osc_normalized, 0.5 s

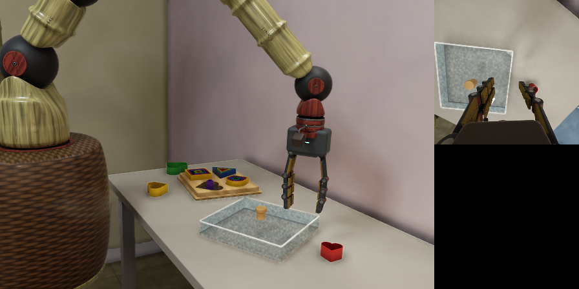R 568 -377 102, 0 1 -100, 53 -85 -1, 60. Base. Camera -90 -1054 446, 51 83 -22, 86 -52 2

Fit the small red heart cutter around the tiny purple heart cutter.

[0.028, -0.505, -0.195, 0.010, 0.001, 0.243, 0.08, 0.000, 0.000, 0.000]
